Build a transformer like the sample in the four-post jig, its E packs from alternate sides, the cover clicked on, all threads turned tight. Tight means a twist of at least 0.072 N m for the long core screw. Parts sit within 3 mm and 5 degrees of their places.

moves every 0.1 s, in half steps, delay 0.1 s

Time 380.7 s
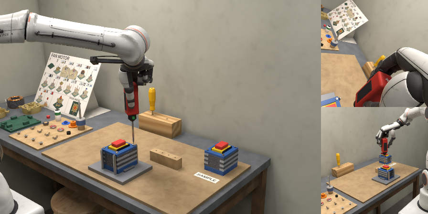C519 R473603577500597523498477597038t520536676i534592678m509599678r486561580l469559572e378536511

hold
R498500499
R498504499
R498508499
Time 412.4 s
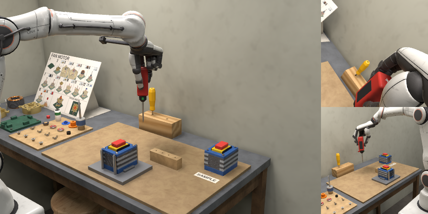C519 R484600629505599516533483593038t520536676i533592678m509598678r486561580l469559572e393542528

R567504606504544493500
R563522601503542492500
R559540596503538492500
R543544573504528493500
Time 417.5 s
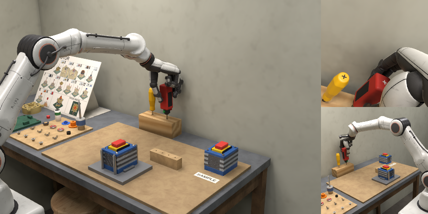C519 R503627661512599509581485557048t520531676i534599678m509601677r486561581l469558573e406558554

Rm500513500r500499504l501499504
R503492502m500512500r500496506l501498508
R504480501t500501500m500512500r500497505
R504462501m500512501r500498505l501499505
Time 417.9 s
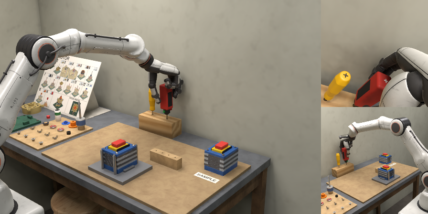C519 R503628660512599509581485556058t521527676i534605678m509606677r486558589l469556581e405558553

R506440502m500512501r500500503
R505424503r500500503
R505418503m501511500l500500501
R500418500m501511500
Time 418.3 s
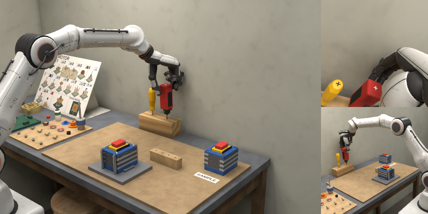C519 R503617660512599510582485555058t521528676i534605678m508608678r486557593l470555584e405557553

R488432485m502512500
R473448468
R462460456m501501499
R462464456m500491500
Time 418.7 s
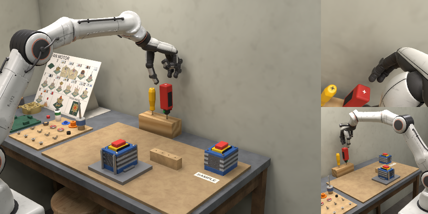C519 R498604655512599509581484556063t521528676i534605678m510619678r486557594l469555585e400551547

R474476471m499488500
Rm499490500
hold
hold
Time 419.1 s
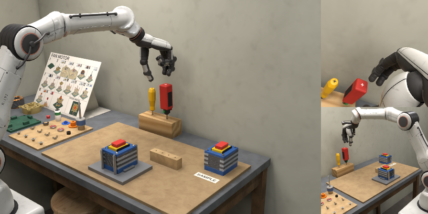C519 R495601652512599509581485557057t521528676i534605678m509607678r486557594l469555585e397548544

Rm500499500
hold
hold
hold
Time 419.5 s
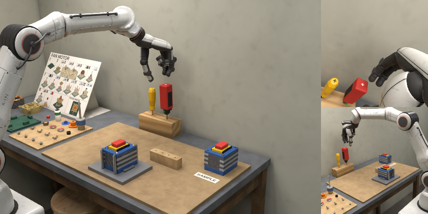C519 R495601652512599509581485557056t521528676i534605678m509606678r486557594l469555585e397549544

hold
hold
hold
hold
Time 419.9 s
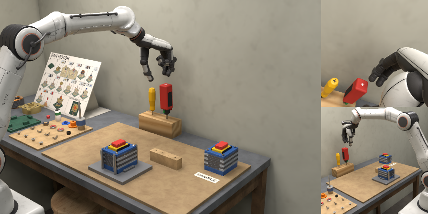C519 R495601652512599509581485557056t521528676i534605678m509606678r486557594l469555585e397549544

hold
hold
hold
hold
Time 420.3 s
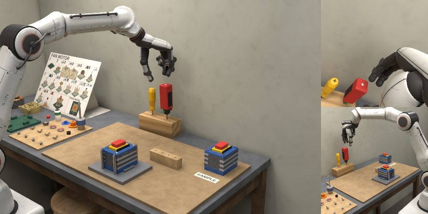C519 R495601652512599509581485557056t521528676i534605678m509606678r486557594l469555585e397549544

done
